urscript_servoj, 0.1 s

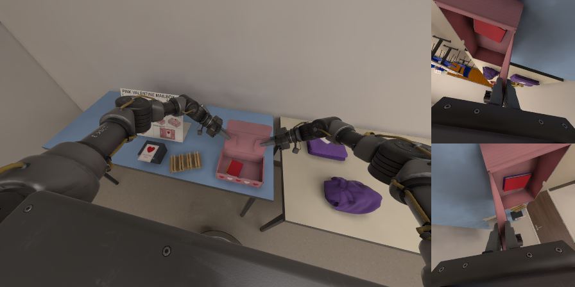R joints 72 25 -98 55 -37 44 45, 628 -115 182, -5 82 -57, -99 1 10, 10. L joints 73 20 -100 53 -35 43 48, 630 65 182, -7 -82 -57, 100 -2 -9, 7. Torso joints 825. Base. Camera 123 17 774, 60 14 -79, 23 -97 0
servoj([1.2603, 0.4413, -1.7180, 0.9516, -0.6492, 0.7710, 0.7834]) # right
rq_move(233) # right
servoj([1.2713, 0.3445, -1.7510, 0.9201, -0.6033, 0.7527, 0.8383]) # left
rq_move(240) # left
set_torso([0.825])
set_base([0.000, 0.000, 0.0000])

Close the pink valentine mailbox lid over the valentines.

servoj([1.2609, 0.4347, -1.7203, 0.9389, -0.6489, 0.7765, 0.7826]) # right
rq_move(254) # right
servoj([1.2716, 0.3369, -1.7523, 0.9035, -0.6022, 0.7570, 0.8402]) # left
rq_move(254) # left
